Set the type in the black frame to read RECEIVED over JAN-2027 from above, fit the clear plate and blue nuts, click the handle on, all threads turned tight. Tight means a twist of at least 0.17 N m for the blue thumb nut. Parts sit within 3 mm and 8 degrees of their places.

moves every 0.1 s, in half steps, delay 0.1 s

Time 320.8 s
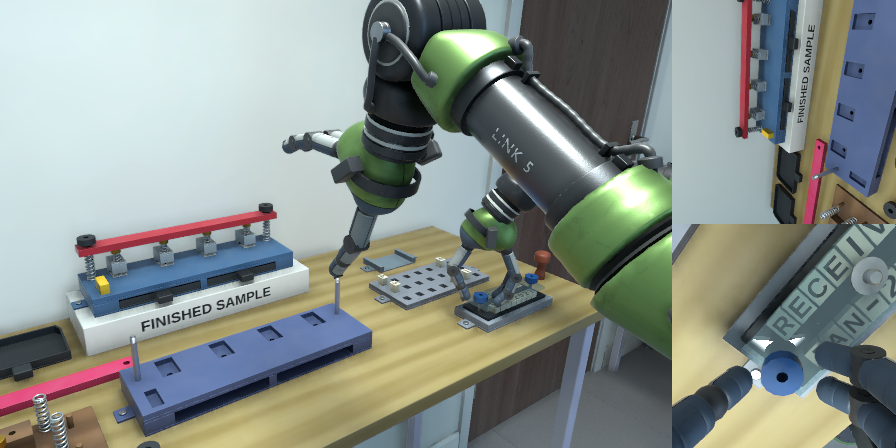C520 R567609456501600500600499495036t500473645i512526646m488526647e636537386 L498550393453555569531583455126t500575645i512426647m488426647e564540298

R500496500500354502500
R500496498498352502500
R502496500498352500500
R502496498498352500500
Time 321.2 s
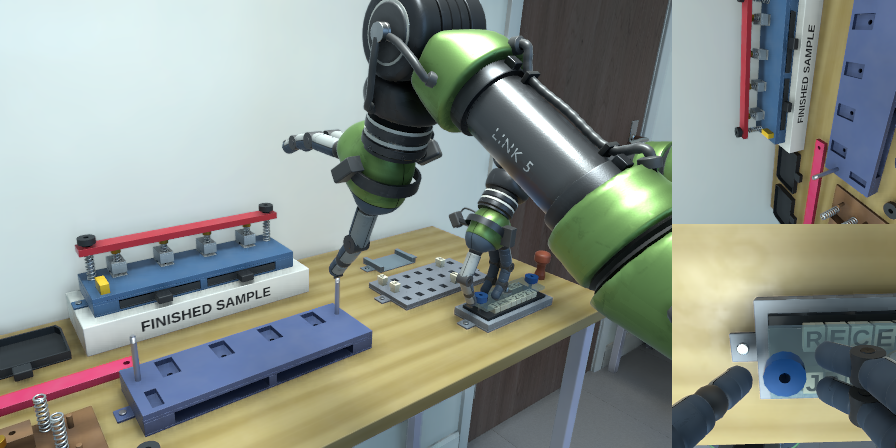C520 R567609456500600501571499571036t500473645i512526646m488526647e629532398 L498550394453555569531583455126t500575645i512426647m488426647e564540298

R504496498498354500500
R504496498498354500500
R502496498498354498500
R502496498498354498500
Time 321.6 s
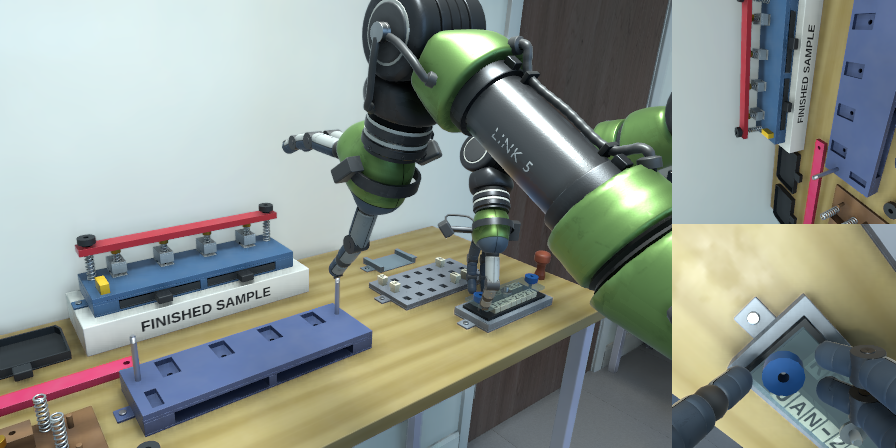C520 R567609457499600501495499600036t500473645i512526646m488526647e618523409 L498550394453555569531583455126t500575645i512426647m488426647e564540298

R502496498498354498500
R502498498498352498500
R502498498500352498500
R502498500500352500500
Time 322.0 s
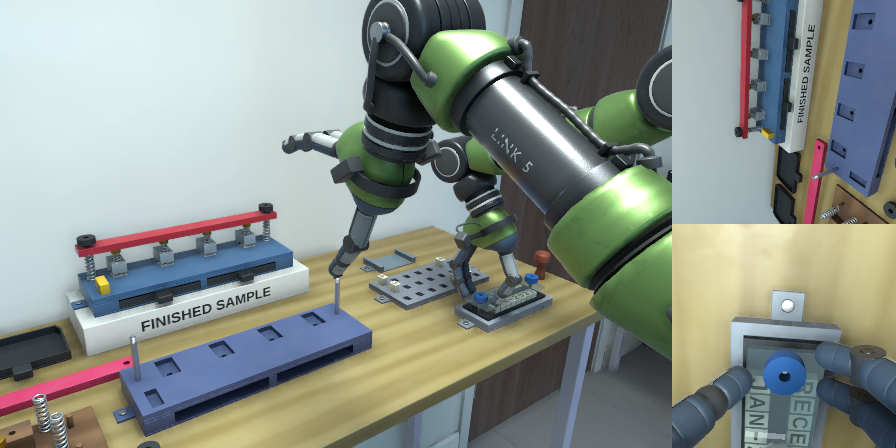C520 R567608457500600500422500563036t500473645i512526646m488526647e609517411 L498550393453555569531583455126t500575645i512426647m488426647e564540298

R502498498500354500500
R502498500500354498500
R502498498502354498500
R502498500502354498500
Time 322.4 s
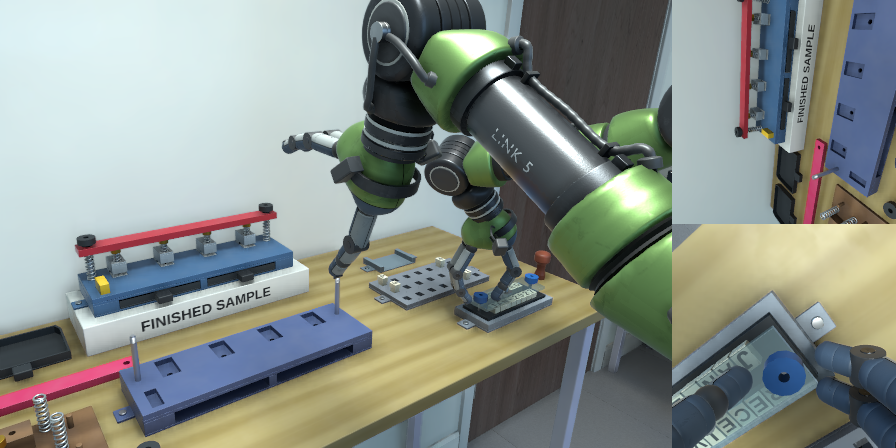C520 R567609457499600499401499484036t500473645i512526646m488526647e610523402 L498550393453555569531583455126t500575645i512426647m488426647e564540298

R502498498502356500500
R502496498502390500500
R502496498502436500500
R502498500502474500500
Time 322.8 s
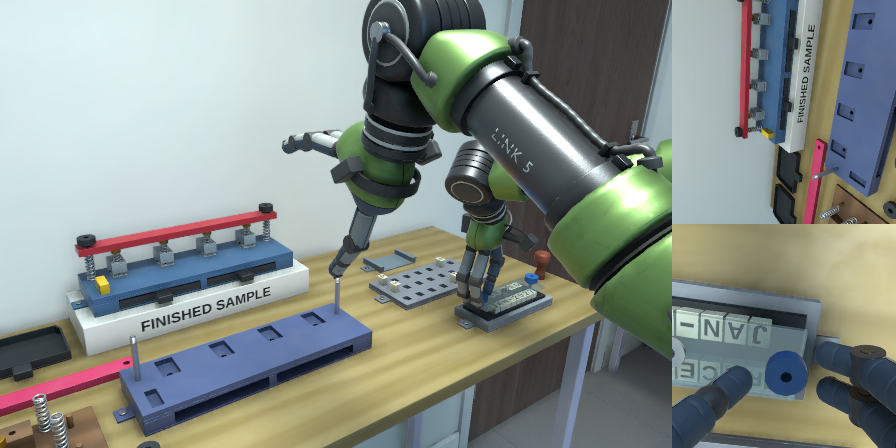C520 R567608457500600499438500422036t500473645i512526646m488526647e620531391 L498550393453555569531583455126t500575645i512426647m488426647e564540298

hold
hold
hold
R502500498500502500500t500505500i500496500m500495500
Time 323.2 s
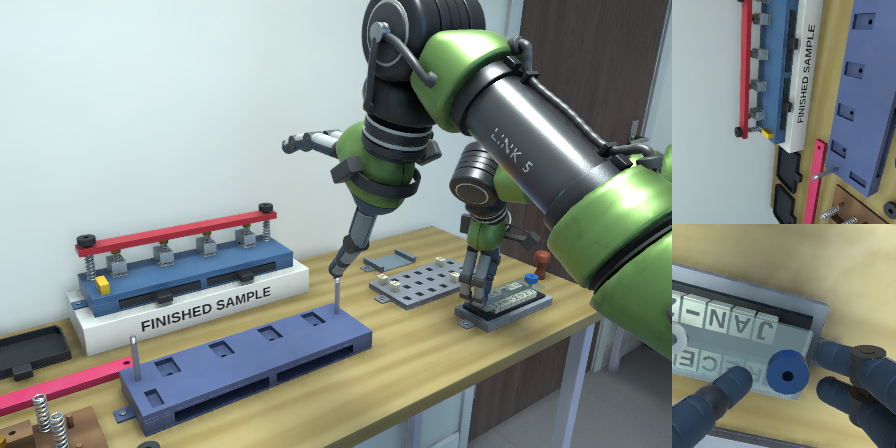C520 R567608457500600500443500418036t500473645i512526646m488526647e622532390 L498550394453555569531583455126t500575645i512426647m488426647e564540298

R502500496500504500500
Rt500505500i500495500m500495500
R502500498500504500500t500505500i500496500m500495500
R502500500500506500500t500505500i500496500m500495500
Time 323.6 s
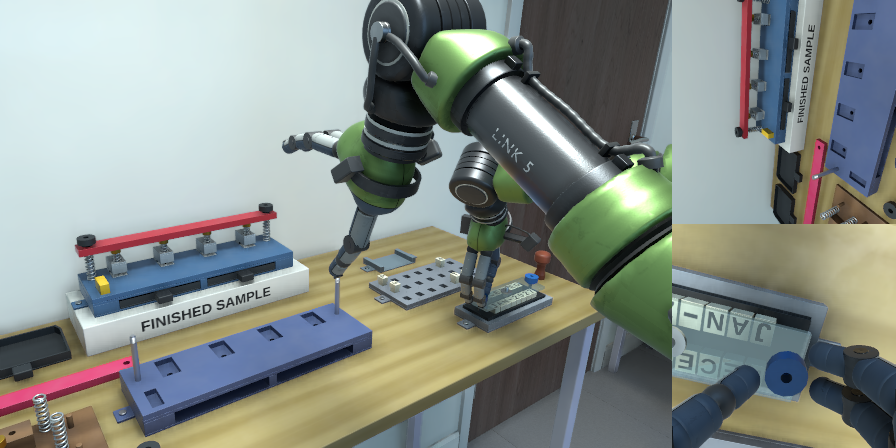C520 R567609457500600500441500419027t500478645i512522646m488521647e622532390 L498550393453555569531583455126t500575645i512426647m488426647e564540298

R502500500500508500500t500505500i500496500m500495500
R502498500500512500500t500505500i500496500m500495500
R502498498500516500500t500505500i500496500m500495500
R502498498500524500500t500501500i500499500m500495500
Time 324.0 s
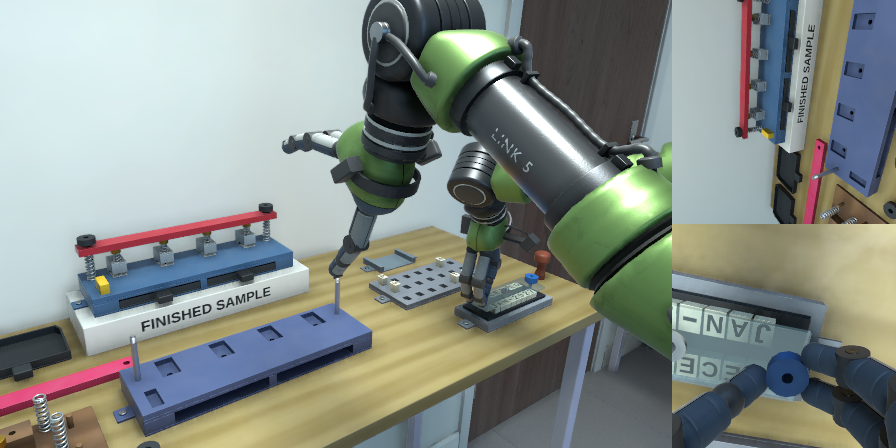C520 R567609457500600500437500422017t500483646i512518647m488516647e621532390 L498550393453555569531583455126t500575645i512426647m488426647e564540298

R502498498500534500500t500501500m500499500
R502500498500560500500t500513495i500491497m500491496
R502502498500586500500t500524488i500482493m500482492
R504502498500604500500t500532481i500475489m500475488
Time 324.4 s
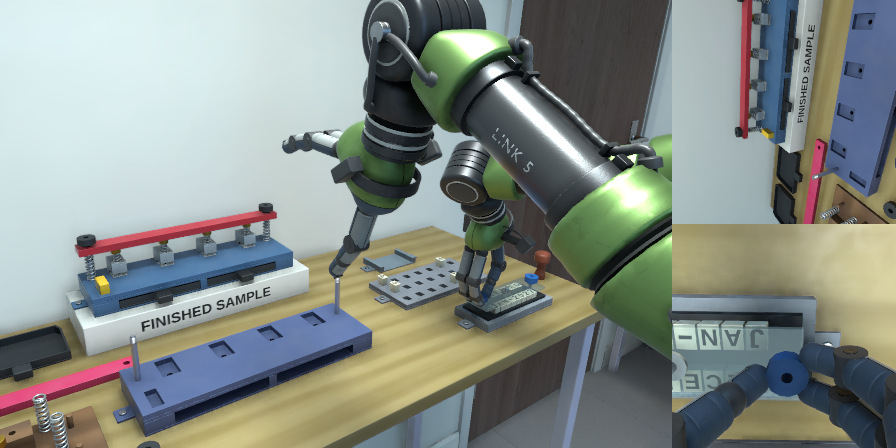C520 R567609457500600500421500439014t500484646i512517646m488514647e618530393 L498550393453555569531584455126t500575645i512426647m488426647e564540298

R504500498500612500500m500477489
R504498494500616500500i500474488m500483492
R504498492500612498500t500529484m500485493
R502498492498580498500m500486493
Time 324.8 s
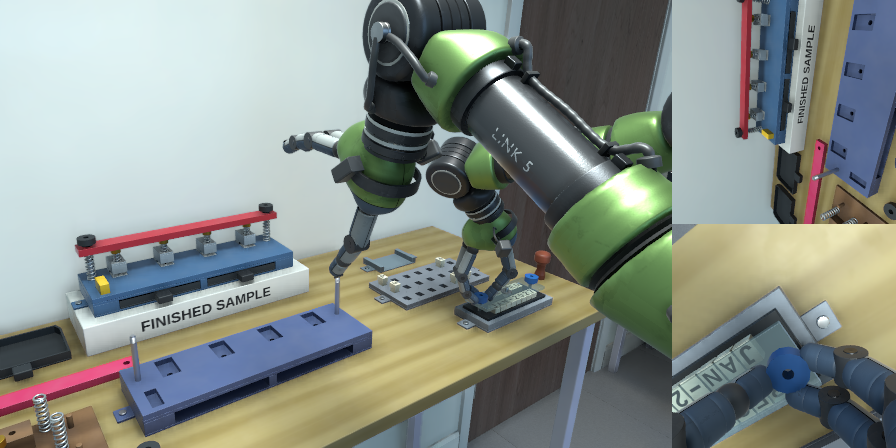C520 R567609457500600501400500497009t500486644i512517646m488508644e611523401 L498550394453555569531583455126t500575645i512426647m488426647e564540298

R500498494498546498500
hold
hold
hold
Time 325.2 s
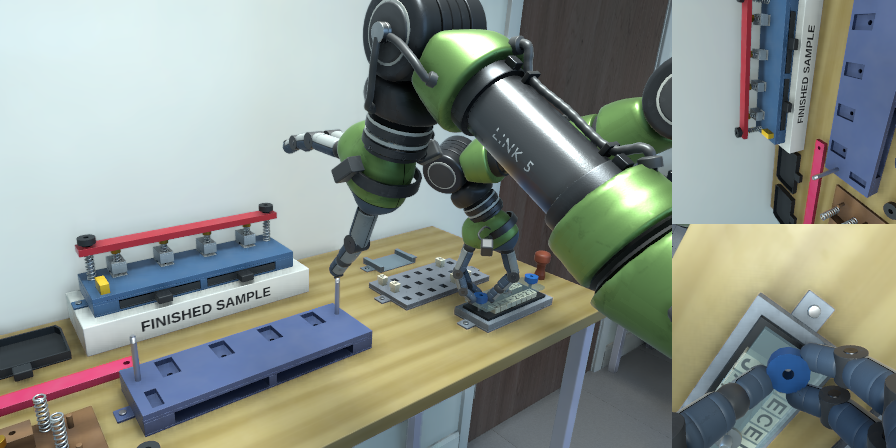C520 R568609457501600500403501524009t500486644i512517646m488508644e608519407 L498550394453555569531583455126t500575645i512426647m488426647e564540298

hold
R498498494500550502500
R498498492500598502500
R498498492500636502500
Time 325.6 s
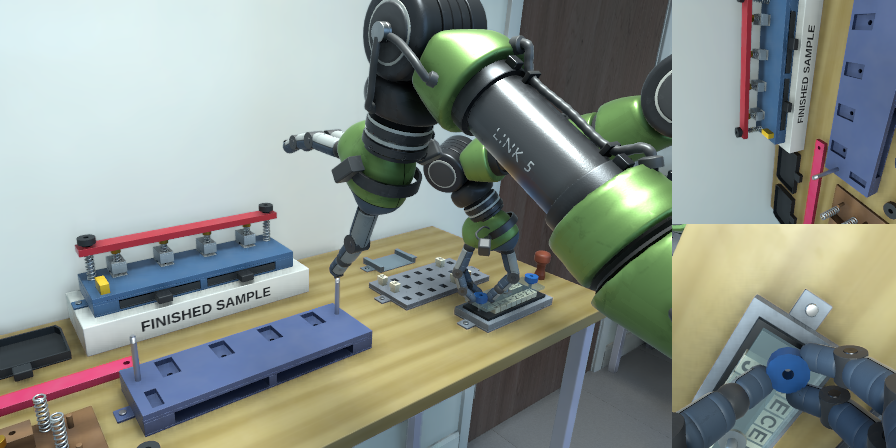C520 R568609457500600500407500536009t500486644i512517646m488508644e608518407 L498549393453555569531584455126t500575645i512426647m488426647e564540298

R498498494500650500500
R500500498500656498500t500528484m500479491
R502500500500650498500
R504500500498610500500i500481490m500471487
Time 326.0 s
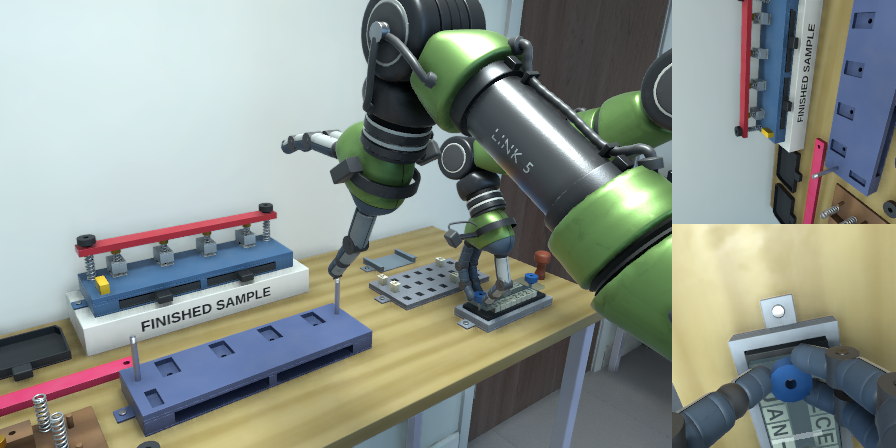C520 R566609456500600501462499592011t500486644i512511645m488517647e611517412 L498550393453555569531584455126t500575645i512426647m488426647e564540298

R508500500498562500500i500487493m500470486
Rt500529484i500491495m500468486
hold
Ri500493496m500467484
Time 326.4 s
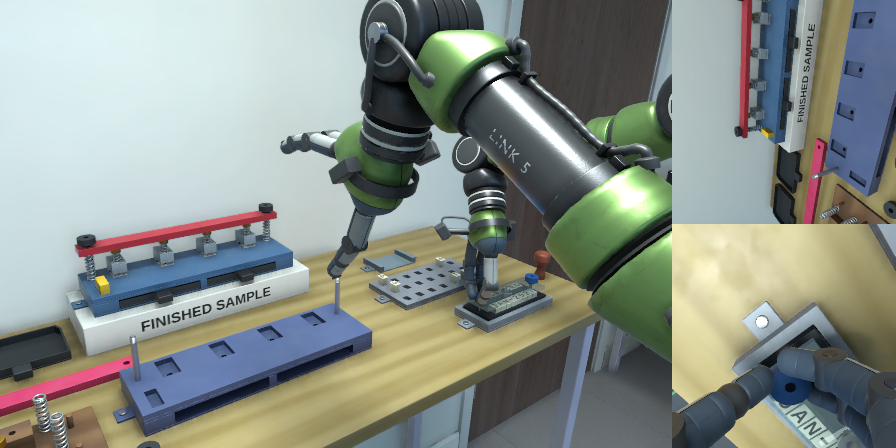C520 R566609456500600500496500600009t500486644i512505643m488519647e616521410 L498550393453555569531583455126t500575645i512426647m488426647e564540298

hold
Rt500515493i500497498m500482494
Rt500499500i500499500m500499500
Rt500498500i500502500m500501500
Rt500498500i500503500m500503500
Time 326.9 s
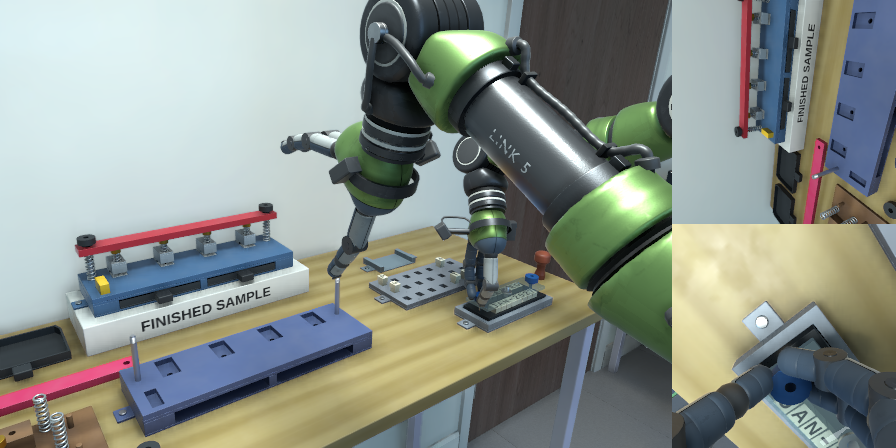C520 R566609456500600500497500600010t500485644i512506643m488519647e616521410 L498550393453555569531583455126t500575645i512426647m488426647e564540298

Rt500497500i500504500m500504500
Rt500492500i500514501m500508500
Rt500485501i500525503m500514500
Rt500488501i500530503m500514500
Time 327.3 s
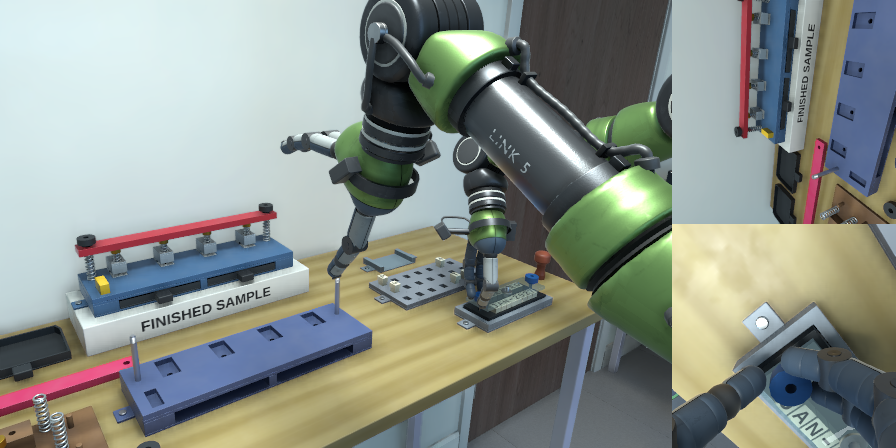C520 R566609455500600500498500600019t500479645i512508642m488523646e616521410 L498550393453555569531583455126t500575645i512426647m488426647e564540298

Ri500531503m500513500
Rt500498500i500510501m500504500
Ri500498501
Ri500493501m500498501
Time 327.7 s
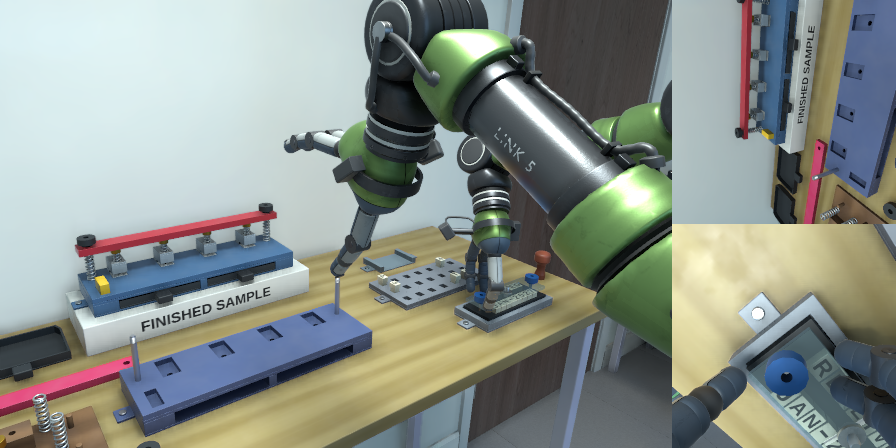C520 R568609456500600500498500600049t500469645i512537646m488534646e617521410 L499549394453555569531584455126t500575645i512426647m488426647e564540298

R500498498
R500498498i500497500m500498501
R502496498m500497500
R502494498
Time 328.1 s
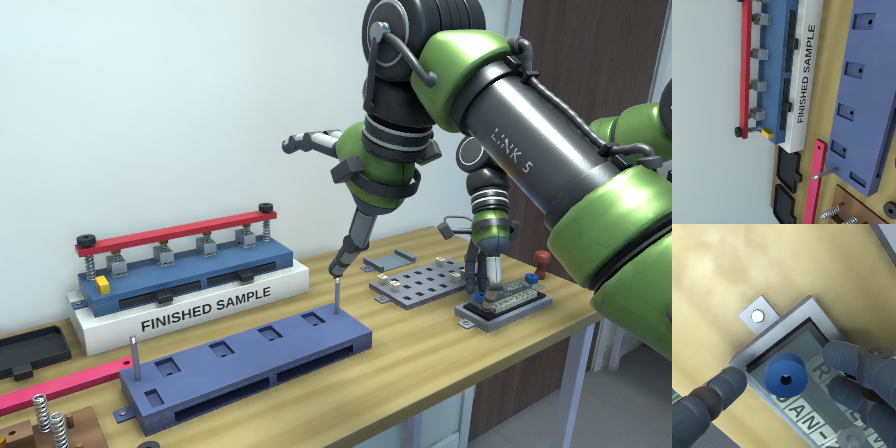C520 R567609456500600500498500600045t500470645i512530647m488533647e617521410 L498550393453555569531583455126t500575645i512426647m488426647e564540298

R502492498m500497500
R502488498
R502488498m500499500
hold
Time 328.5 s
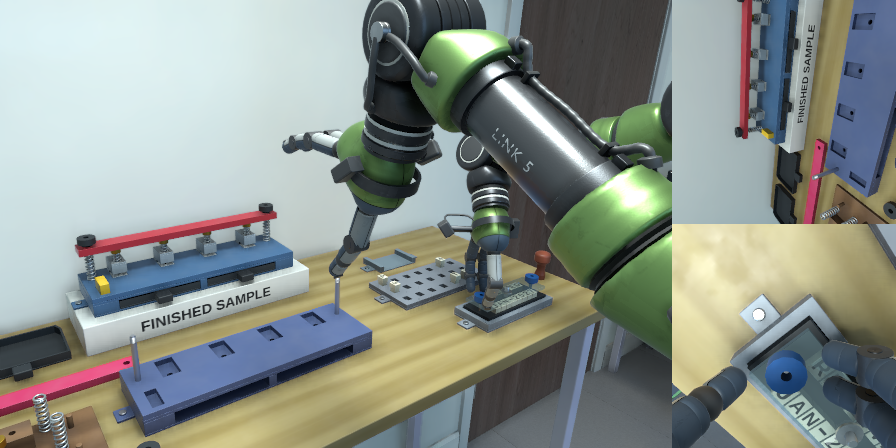C520 R567608456500600500498500600043t500470645i512530647m488530647e617522410 L498550394453555569531583455126t500575645i512426647m488426647e564540298

hold
hold
R508476508502512502500
R519458517502526502500
R536454534502542502500
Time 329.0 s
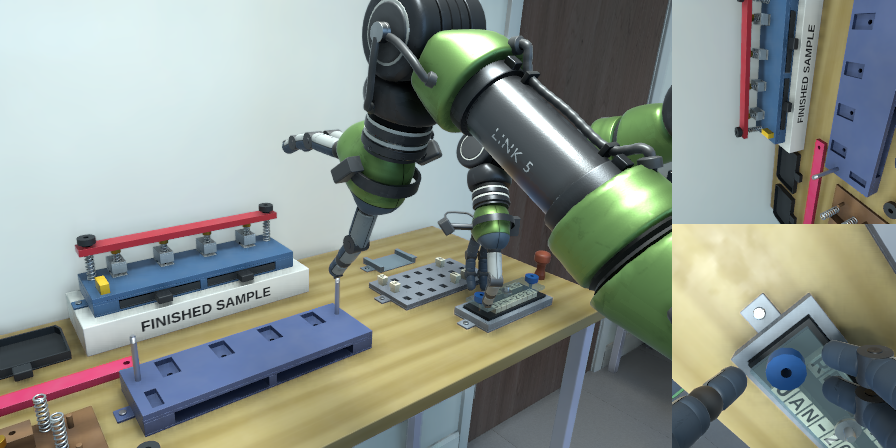C520 R567606456500600500499500600043t500470645i512530647m488530647e618523409 L498550393453555569531583455126t500575645i512426647m488426647e564540298

R552466550500554502500
R567480567498566500500
R580492580498576500500
R588496590498582500500
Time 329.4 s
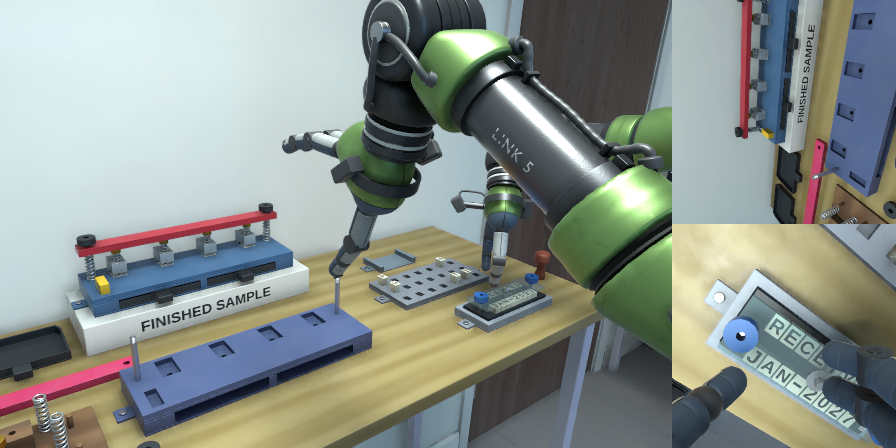C520 R574600464499600501527500596043t500470645i512530647m488530647e624525409 L498549393453555569531584455126t500575645i512426647m488426647e564540298

R595498598500586500500
R597498600500588500500
R599498599500590498500
R595498594500586500500
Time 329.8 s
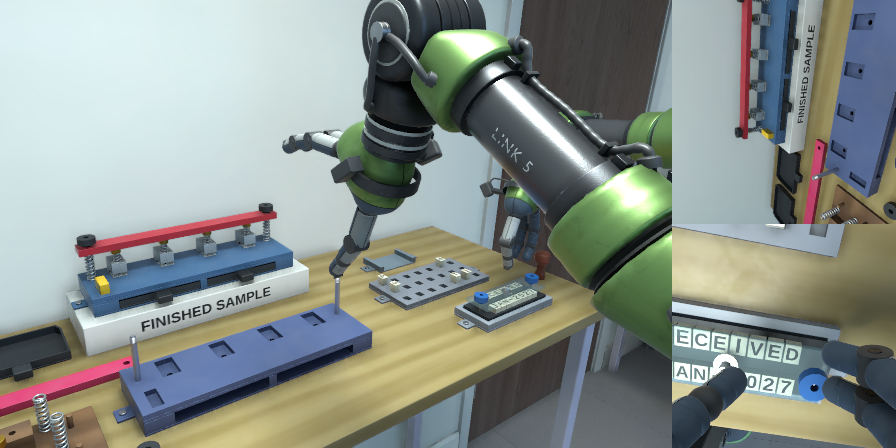C520 R589600480500600500569501573043t500470645i512530647m488530647e632525414 L498550394453555569531583455126t500575645i512426647m488426647e564540298

R586498588500582500500
R576500575502572500500
R561500563502564500500
R544500544502548500500
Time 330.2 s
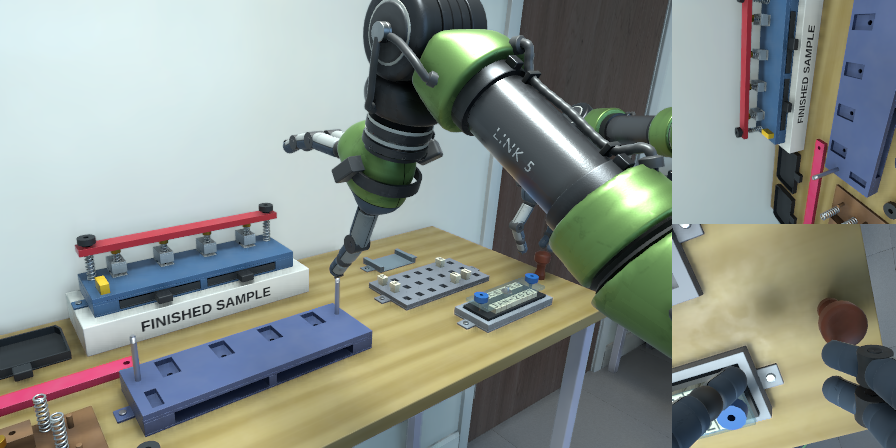C520 R604600495499600499594501533043t500470645i512530647m488530647e639522419 L498549394453555569531583455126t500575645i512426647m488426647e564540298

R527502525502534500500
R512502509502520498500
hold
hold
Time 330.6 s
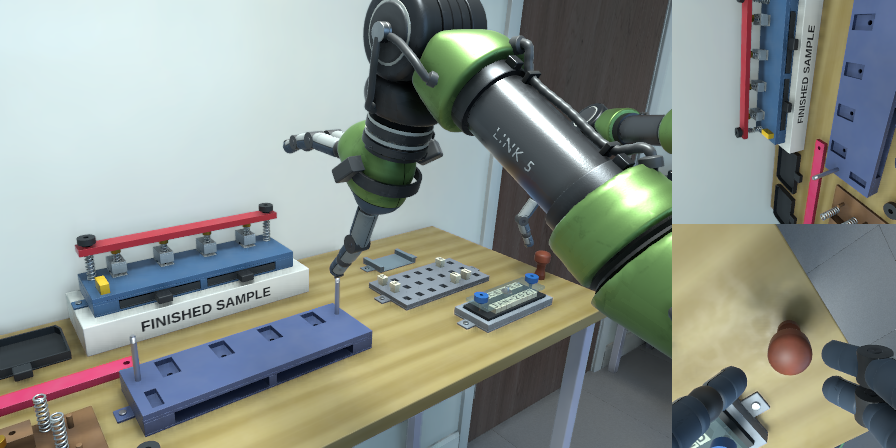C520 R610601501499600500600501510043t500470645i512530647m488530647e642522420 L498550394452555569531583455126t500575645i512426647m488426647e564540298

R500498498500500500500
hold
hold
hold
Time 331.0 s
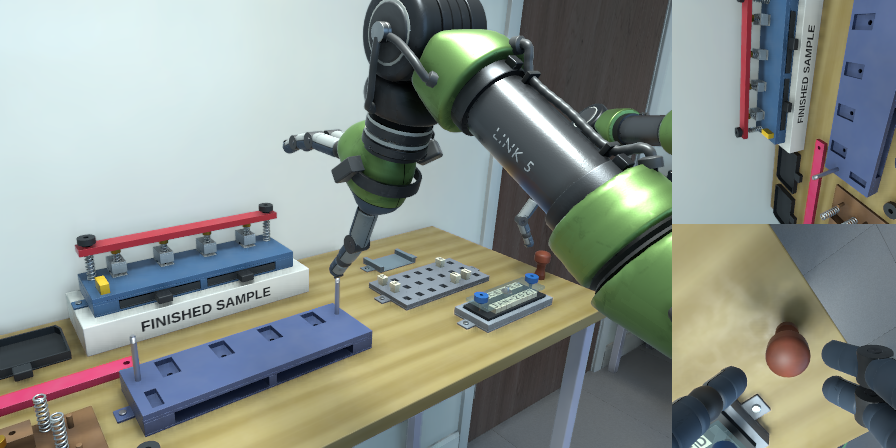C520 R610601501500600500600500508043t500470645i512530647m488530647e642522420 L498550394453555569531583455126t500575645i512426647m488426647e564540298

R502508498
R502518498
R502528496
R502530496
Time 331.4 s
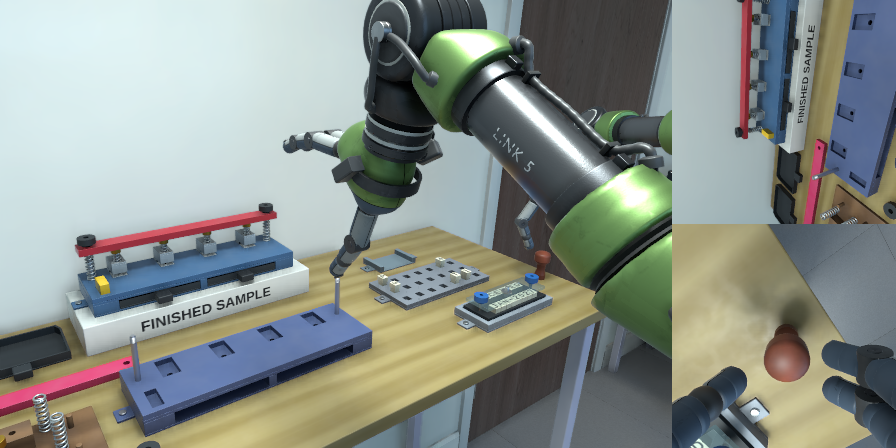C520 R610603501500600500600500509043t500470645i512530647m488530647e642522421 L498549394452555569531583455126t500575645i512426647m488426647e564540298

R502528498
R500522498
R500518498
R500512496
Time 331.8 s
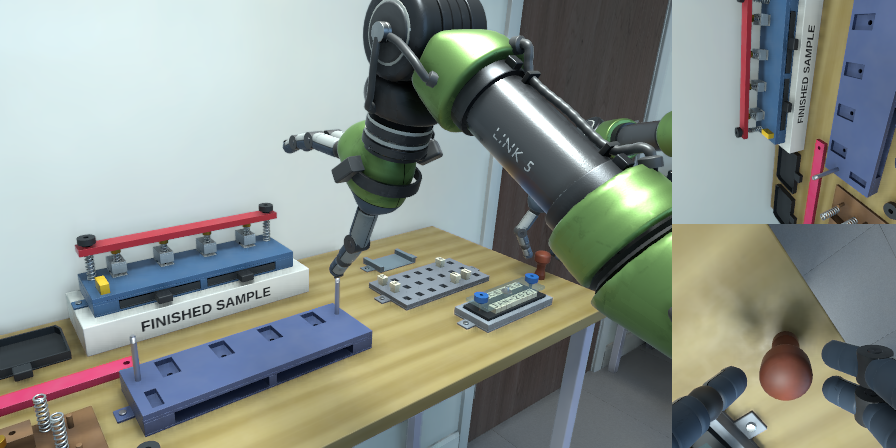C520 R610608501500600500600500509043t500470645i512530647m488530647e641520423 L498550394452555569531583455126t500575645i512426647m488426647e564540298

R500506498
hold
hold
hold
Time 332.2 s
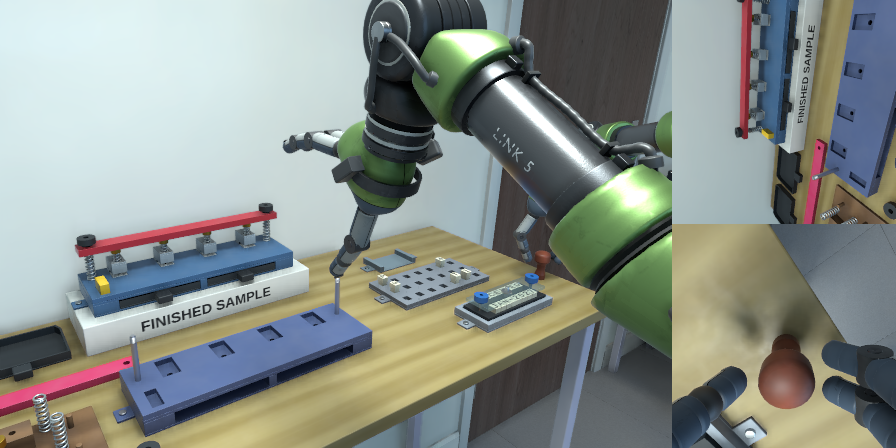C520 R610609501500600500600500509043t500470645i512530647m488530647e641519424 L498550394452555569531583455126t500575645i512426647m488426647e564540298

Rt500504500i500496500m500495500
R500498496500498500500t500505500i500495500
Ri500495500m500495500
R500498496500496500500t500505500i500495500m500495500
R500498498500498500500t500504500i500495500m500495500
R502498498500500500500t500504500i500495500m500495500
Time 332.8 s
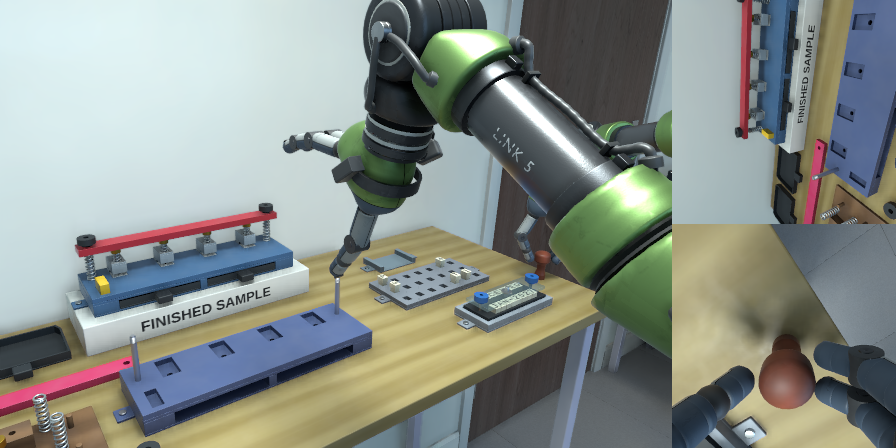C520 R610609501500600500600500510033t500475645i512525647m488524647e641519425 L498550394452555569531583455126t500575645i512426647m488426647e564540298

Rt500504500i500495500m500495500
R502492496502502500500t500504500i500495500m500495500
R500464496t500499500i500495500m500499500
R500434496500502500500t500504499i500497499m500496499
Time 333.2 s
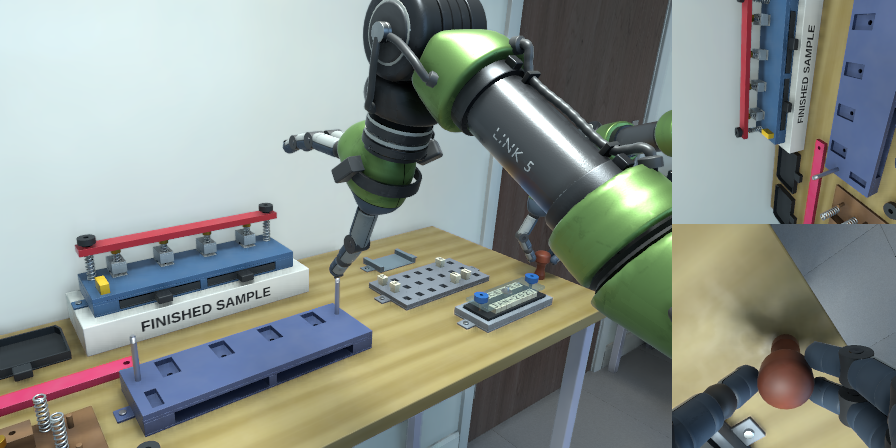C520 R610609501500600500600500510025t500478646i512520647m488520647e641519425 L498550394452555569531583455126t500575645i512426647m488426647e564540298

R496416494t500513495i500492496m500490496
R491418486t500521491i500487494m500485494
R474436467t500521491i500485494m500484494
R457456446m500484494
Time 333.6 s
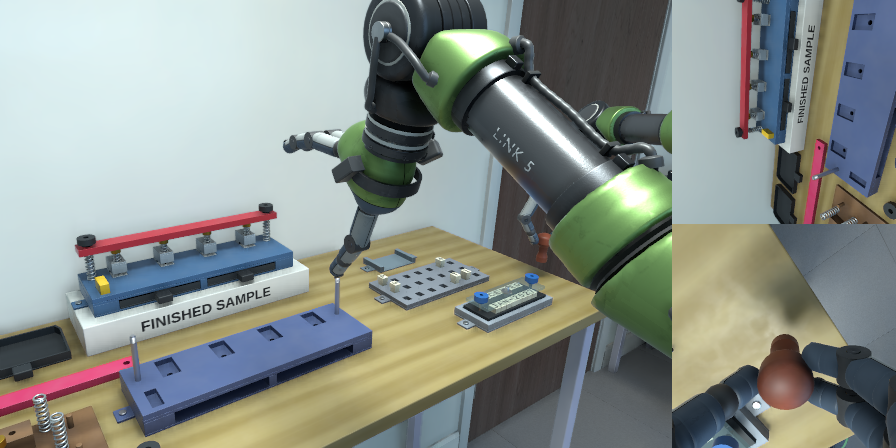C520 R609598501500600500600500509022t500480645i512519646m488519647e642523419 L498549394452555569531583455126t500575645i512426647m488426647e564540298

R434476419i500484495m500483494
R419488400
R409494388
R406498384
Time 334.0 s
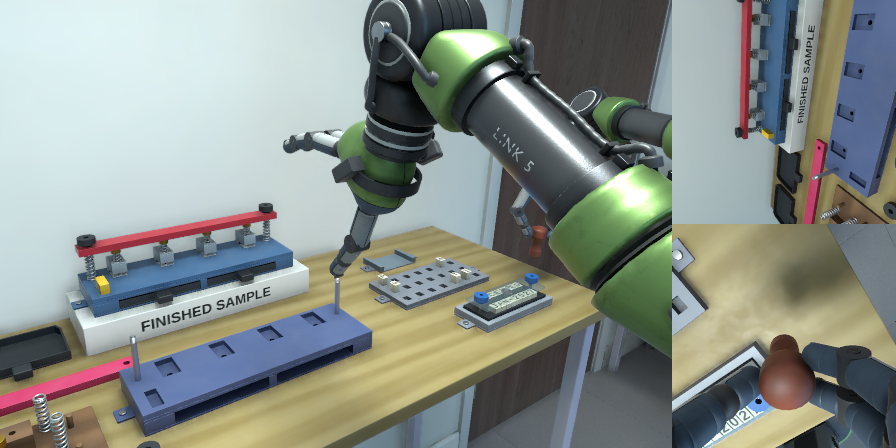C520 R600592490500600500600500509021t500481644i512519646m488519647e640529408 L498550394452555569531583455126t500575645i512426647m488426647e564540298

R413500392
R423502404
R445506431
R464508454
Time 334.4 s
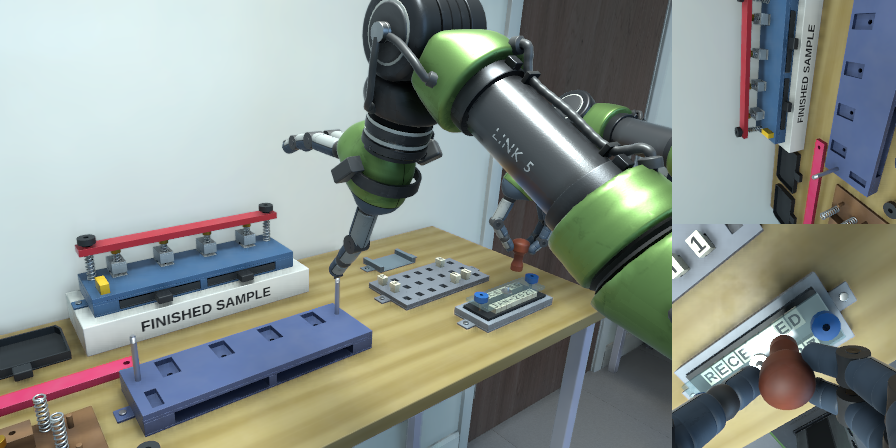C520 R586592472500600500600500509021t500481644i512519646m488519647e638535395 L498550393452555569531583455126t500575645i512426647m488426647e564540298

R483508477
hold
hold
hold
